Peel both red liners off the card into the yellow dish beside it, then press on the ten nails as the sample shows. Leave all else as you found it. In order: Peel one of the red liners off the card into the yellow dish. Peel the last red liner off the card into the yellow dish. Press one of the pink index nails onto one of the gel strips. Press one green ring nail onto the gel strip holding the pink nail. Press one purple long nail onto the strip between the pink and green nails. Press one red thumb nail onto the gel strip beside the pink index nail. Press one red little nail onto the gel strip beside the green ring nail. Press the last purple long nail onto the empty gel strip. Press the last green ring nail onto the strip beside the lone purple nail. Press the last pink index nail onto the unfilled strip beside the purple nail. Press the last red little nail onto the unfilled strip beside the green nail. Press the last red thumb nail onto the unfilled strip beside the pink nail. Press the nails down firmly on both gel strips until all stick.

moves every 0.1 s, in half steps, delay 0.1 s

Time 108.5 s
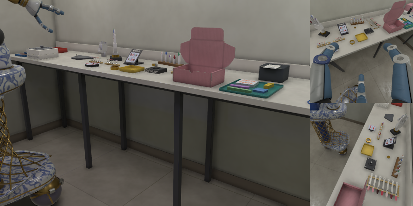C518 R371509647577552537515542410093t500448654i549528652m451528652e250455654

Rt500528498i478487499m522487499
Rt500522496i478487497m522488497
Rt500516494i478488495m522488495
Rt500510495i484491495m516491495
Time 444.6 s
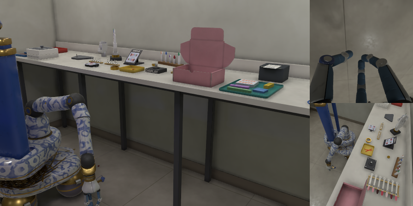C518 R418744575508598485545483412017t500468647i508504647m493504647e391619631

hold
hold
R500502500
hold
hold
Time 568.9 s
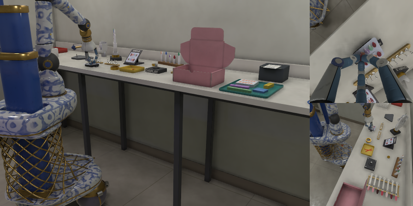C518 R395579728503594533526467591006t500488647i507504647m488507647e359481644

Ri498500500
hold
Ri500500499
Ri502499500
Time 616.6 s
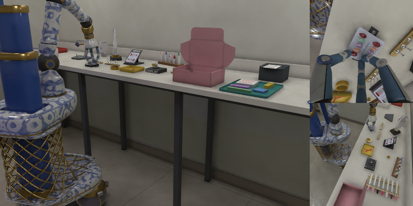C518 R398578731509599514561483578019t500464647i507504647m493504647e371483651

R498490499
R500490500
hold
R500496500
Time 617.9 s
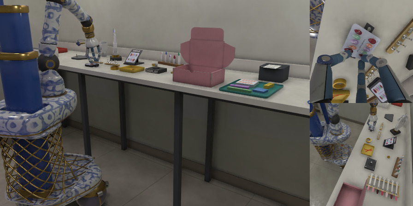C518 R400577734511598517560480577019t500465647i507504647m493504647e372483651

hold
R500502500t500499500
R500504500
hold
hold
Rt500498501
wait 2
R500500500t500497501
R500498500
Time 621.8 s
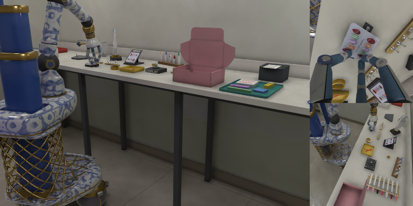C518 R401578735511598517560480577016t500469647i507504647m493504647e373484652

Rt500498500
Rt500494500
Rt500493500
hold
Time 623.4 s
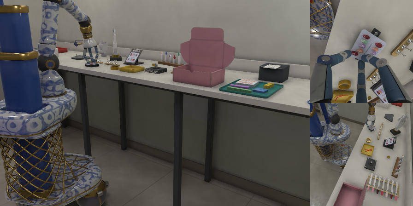C518 R396578729510598514561483578019t500464647i507504647m493504647e369482649

R503502504
hold
R503500504
hold
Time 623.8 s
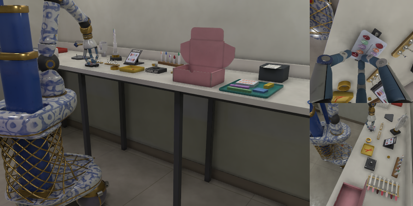C518 R397579730510599514561483578019t500464647i507504647m493504647e369483650

R503500504
hold
R504500502
R504500502
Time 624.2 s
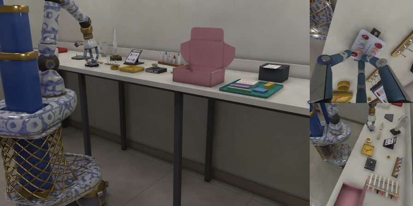C518 R397579730510599514561483578019t500464647i507504647m493504647e370483650

R503500504
hold
R502500501
hold
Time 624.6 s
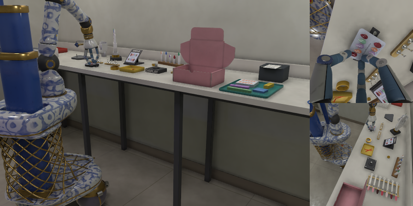C518 R398579731510599514561483578019t500464647i507504647m493504647e371483651

hold
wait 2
Rt500501500
Rt500501499
hold
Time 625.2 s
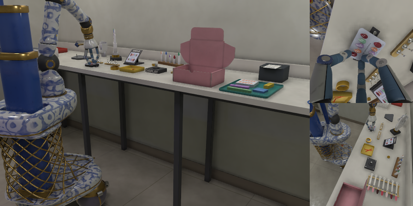C518 R398579731510599514561483578019t500465647i507504647m493504647e371483651

hold
Rt500499501
hold
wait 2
R501500498
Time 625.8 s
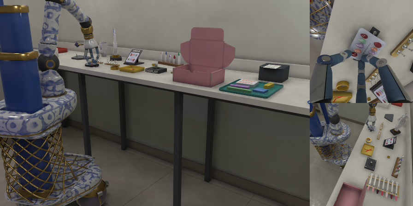C518 R398579731510599514561483578019t500465647i507504647m493504647e371483651

Rt500500499
R502500501
hold
R501500503t500499500
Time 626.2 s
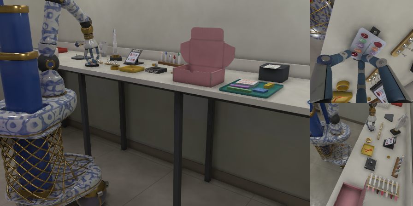C518 R398579731510599514561483578019t500465646i507504647m493504647e371483651

R501498503
R503498504t500500501
hold
R502500501
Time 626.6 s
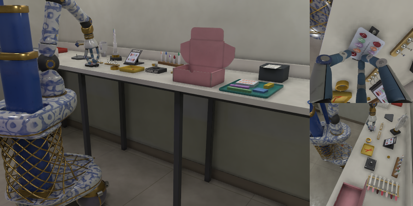C518 R398579731510599514561483578019t500464646i507504647m493504647e371483651

R502500501
hold
R500500500t500501499
R498498499
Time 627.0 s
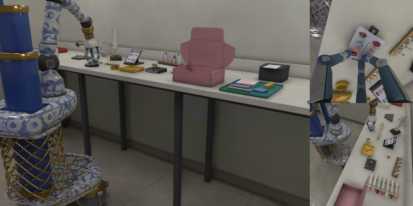C518 R399579731510599514561483578019t500464647i507504647m493504647e372483651

R496494498
R497490496t500499500
R499490497
R500492500
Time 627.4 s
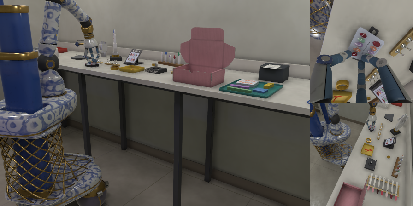C518 R398577731510599514561483578019t500465646i507504647m493504647e370483650

hold
R500498500
hold
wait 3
R507500499
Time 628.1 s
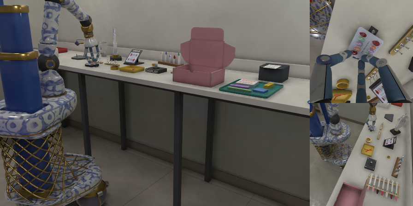C518 R398577731510599514561483578019t500464646i507504647m493504647e370483650

R513500497503500499500
R517502498504500497500
R517504498505500496500
R513508500
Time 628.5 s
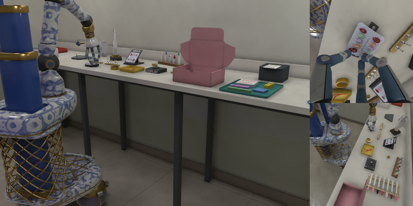C518 R401577731511598516560480577019t500464646i507504647m493504647e370483650

R506508501
R499506502
hold
R497500501
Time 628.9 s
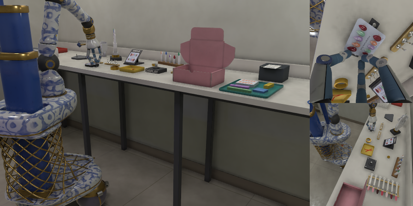C518 R402578731512598517560480577019t500464646i507504647m493504647e371483650

R498500504
R498500504
hold
R497500501
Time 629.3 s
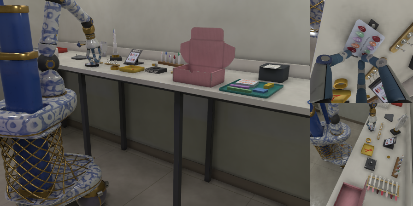C518 R402578731512598517560480577019t500464646i507504647m493504647e371483651

hold
R500500500
hold
hold
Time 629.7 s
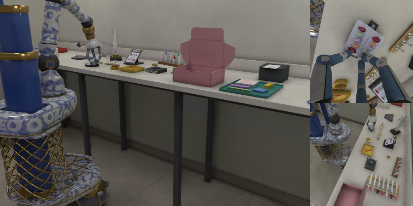C518 R401578732512598517560480577019t500464646i507504647m493504647e371483651

hold
R503496499
R507492499
R513494505
R515498510e523504507
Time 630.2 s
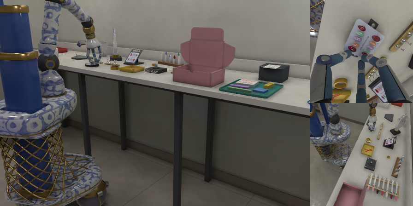C518 R402577731512598517560480577019t500464646i507504647m493504647e371483651

R511504513e523506507
R507506508
R501504507
hold
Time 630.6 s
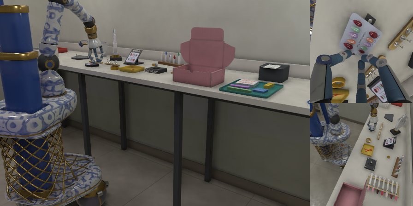C518 R404578734512598516560480577019t500464646i507504647m493504647e375484652

R499500502
R498500504
hold
R499498502
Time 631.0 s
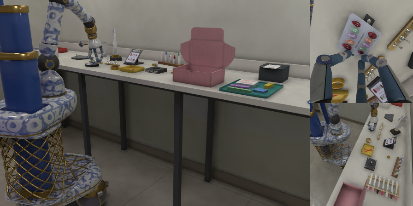C518 R404578734512598517560480577019t500464646i507504647m493504647e375484652

R499498502
R498500504
hold
hold
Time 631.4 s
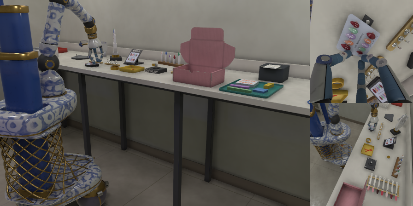C518 R404578735512598517560480577019t500464646i507504647m493504647e375484653

R499498497
R502498496
R501496498
R501496498
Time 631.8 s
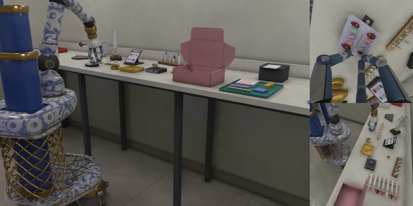C518 R404578734512598517560480577019t500464646i507504647m493504647e375484652

hold
hold
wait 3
R500496504
R500492509
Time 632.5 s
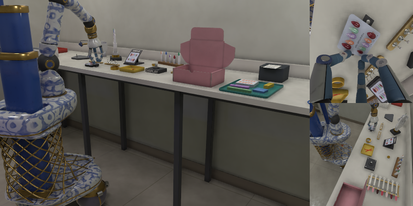C518 R404578734512598517560480577019t500464646i507504647m493504647e375484652

R494494515
R488498519
R485502519
R486504518
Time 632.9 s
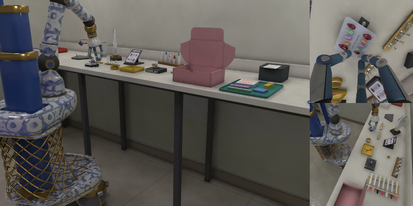C518 R402577738512598517560480577019t500464646i507504647m493504647e376485654

R490506511
R495508504
R498506499
hold
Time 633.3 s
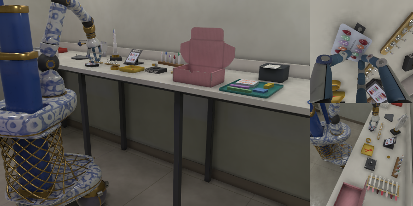C518 R401578739512598517560480577019t500464646i507504647m493504647e377485656

R497500496
R497500496
R497500496
hold
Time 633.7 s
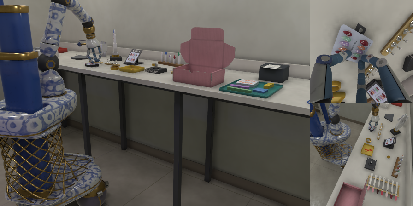C518 R400578739512598517560480577019t500464646i507504647m493504647e377485655

R499500497
hold
Rt500500501
hold
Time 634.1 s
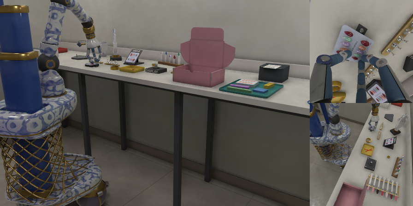C518 R400578739512598517560480577019t500465646i507504647m493504647e376485655

hold
hold
hold
R498500499t500499500
Rt500499499
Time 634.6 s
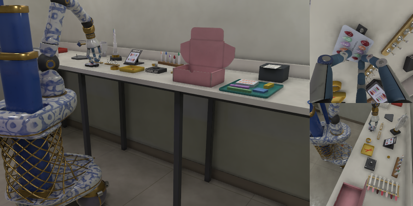C518 R400578738512598517560480577018t500466647i507504647m493504647e376485655

Rt500498499
Rt500497499
Rt500497500
Rt500498501
Rt500499502
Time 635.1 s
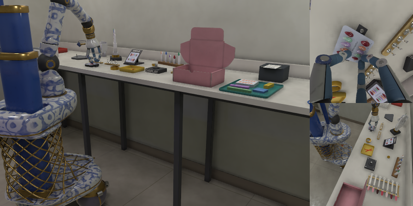C518 R400578738512598517560480577019t500464645i507504647m493504647e376485655

Rt500500502
Rt500501502
hold
Rt500500501
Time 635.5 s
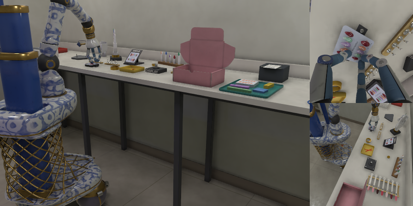C518 R400578738512598517560480577018t500465647i507504647m493504647e376485655

Rt500499499
Rt500498498
R498500499t500497497
R499500497t500498499
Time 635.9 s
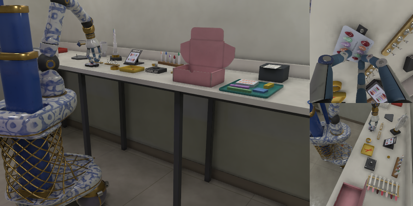C518 R400578738512598516560480577019t500465646i507504647m493504647e376485655

R499500497t500500501
R499500497
Rt500502502
Rt500502501
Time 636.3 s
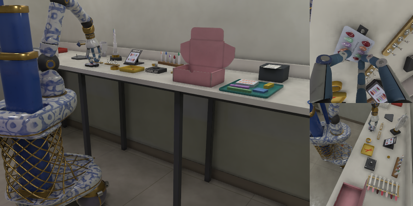C518 R399578738512598517560480577019t500465646i507504647m493504647e376485654

R501498503
R503496504t500499500
R504492502
R504490500t500498500
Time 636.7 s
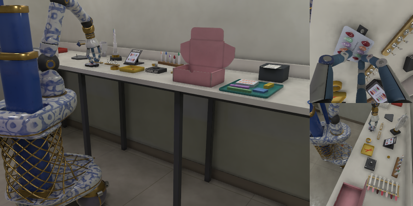C518 R400578738512598517560480577018t500466647i507504647m493504647e376485654

R505490498
R506494497
R505496496
R505498496
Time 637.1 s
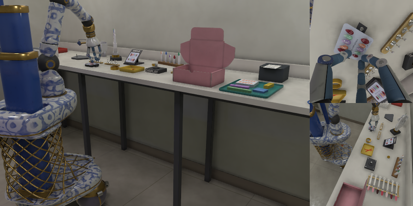C518 R401576738512598517560480577019t500464647i507504647m493504647e375484654

Rt500500499
hold
hold
hold
hold
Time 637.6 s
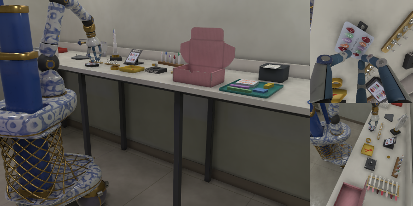C518 R401576737512598517560480577019t500465646i507504647m493504647e375484654

R494502495
R489502487
R485500481
R482500479
R483504480
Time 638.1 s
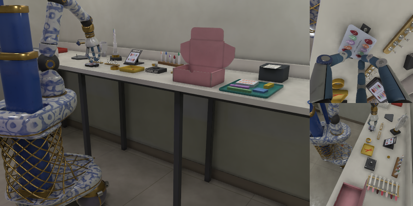C518 R399576735512598517560479577019t500465646i507504647m493504647e371483651

R486506484
R493508492
R497510496
R502508501
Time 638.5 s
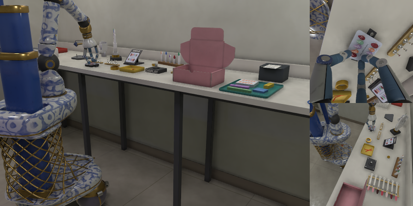C518 R396578732512598517560479577019t500465646i507504647m493504647e369483650

R503502504
hold
R501500503
R501500503t500500501
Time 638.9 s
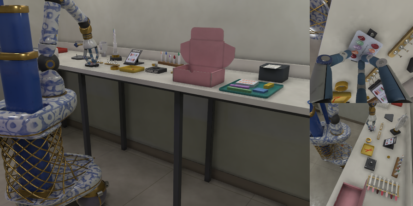C518 R397579732512598517560480577019t500465646i507504647m493504647e370483650

R503500504
hold
hold
Rt500501499
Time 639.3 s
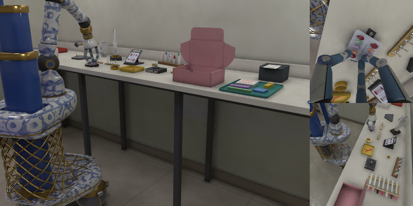C518 R397578733512598517560480577019t500465647i507504647m493504647e371483651

hold
Rt500501498
Rt500499500
hold
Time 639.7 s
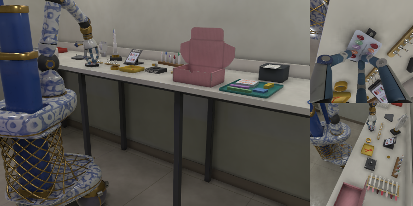C518 R397579733512598517560480577018t500466645i507504647m493504647e371483651

hold
hold
Rt500500501
hold
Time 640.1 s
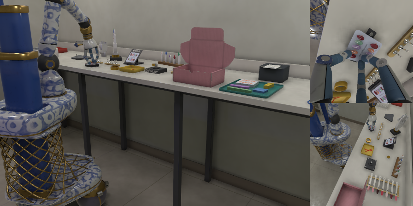C518 R397579733512598517560480577019t500465646i507504647m493504647e371483651

R497500501
hold
R497500501
R499500502t500499500
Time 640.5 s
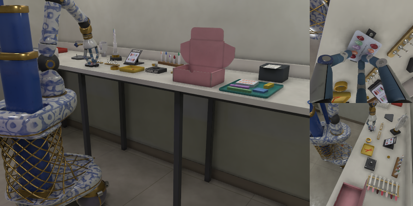C518 R397578733512598517560480577018t500465647i507504647m493504647e371483651

R499500502t500498499
hold
hold
hold
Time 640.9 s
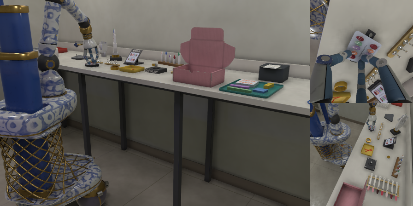C518 R397579733512598517560480577019t500464646i507504647m493504647e371483651

Rt500500501
hold
Rt500501501
Rt500502500
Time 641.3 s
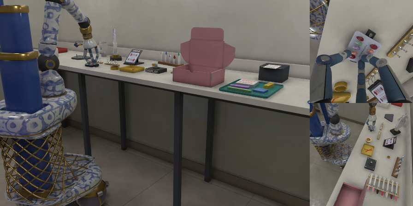C518 R396578733512598517560480577019t500464647i507504647m493504647e371483651

hold
Rt500502499
Rt500501500
Rt500499500
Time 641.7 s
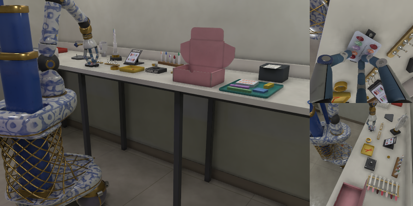C518 R397579733512598517560480577018t500466646i507504647m493504647e371483651

hold
R501500498
R504500497
R504500497t500499500
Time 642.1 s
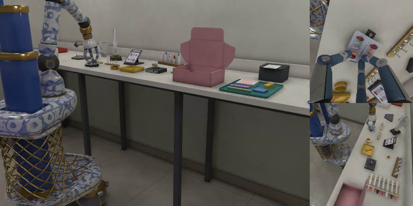C518 R397579733512598517560480577019t500465646i507504647m493504647e371483651

R504500497
hold
R503500499
hold
